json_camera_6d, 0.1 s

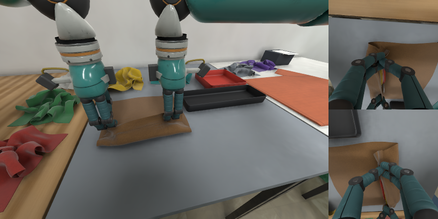R 14 13 317, 0 79 61, 19 60 -78, 0, tips 0 -8 145, 12 2 147, -12 3 146. L -138 31 294, 0 80 61, -21 -59 78, 0, tips 0 -1 142, 12 -4 147, -12 0 143. Base. Head -12 38. Camera 248, 0 -79 -61
{"right": {"position": [0.014, 0.013, 0.317], "rotation": [0.982, -0.120, 0.149, 0.191, 0.596, -0.780], "gripper": 0.000, "thumb": [0.000, -0.008, 0.145], "index": [0.012, 0.002, 0.147], "middle": [-0.012, 0.003, 0.146]}, "left": {"position": [-0.138, 0.031, 0.294], "rotation": [-0.978, 0.128, -0.162, -0.207, -0.592, 0.779], "gripper": 0.000, "thumb": [0.000, -0.001, 0.142], "index": [0.012, -0.004, 0.147], "middle": [-0.012, 0.000, 0.143]}, "base": [0.000, 0.000, 0.000], "head": [-0.211, 0.661]}

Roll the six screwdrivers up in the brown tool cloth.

{"right": {"position": [0.013, 0.012, 0.323], "rotation": [0.982, -0.120, 0.148, 0.191, 0.596, -0.780], "gripper": 0.000, "thumb": [0.000, 0.015, 0.133], "index": [0.012, -0.016, 0.137], "middle": [-0.012, -0.013, 0.137]}, "left": {"position": [-0.140, 0.031, 0.299], "rotation": [-0.978, 0.128, -0.162, -0.206, -0.592, 0.779], "gripper": 0.000, "thumb": [0.000, -0.016, 0.132], "index": [0.012, 0.012, 0.137], "middle": [-0.012, 0.009, 0.138]}, "base": [0.000, 0.000, 0.000], "head": [-0.211, 0.660]}
